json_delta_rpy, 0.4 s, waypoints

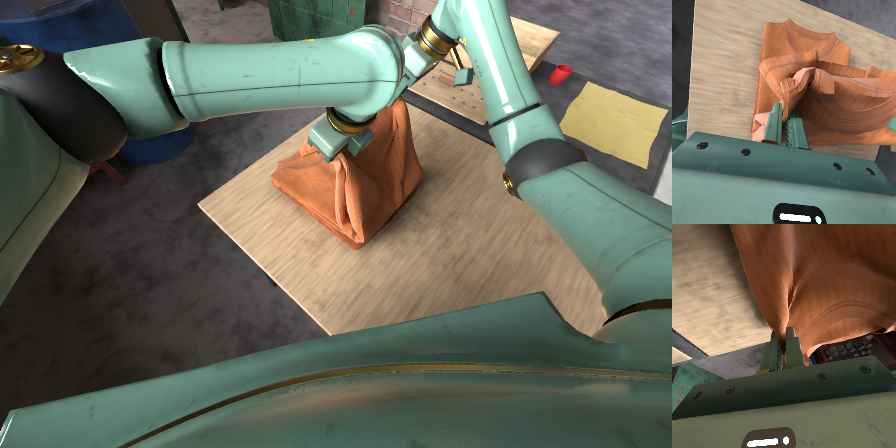R 599 -239 1038, 20 35 -92, -65 74 14, 7. L 471 -82 1035, 38 11 -92, 56 -82 13, 7. Base. Camera 120 -14 1389, 48 -10 -87, -20 -98 0

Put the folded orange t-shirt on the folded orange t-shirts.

{"right": {"position": {"x": 19.8, "y": 15.8, "z": -23.4}, "rotation": {"roll": -0.7, "pitch": 0.6, "yaw": 0.0}, "grip": 0.05}, "left": {"position": {"x": 19.6, "y": 15.3, "z": -23.7}, "rotation": {"roll": -0.7, "pitch": 0.6, "yaw": -0.1}, "grip": 0.05}, "base": {"forward": 0.2, "left": -0.1, "turn_left": 0.0}}
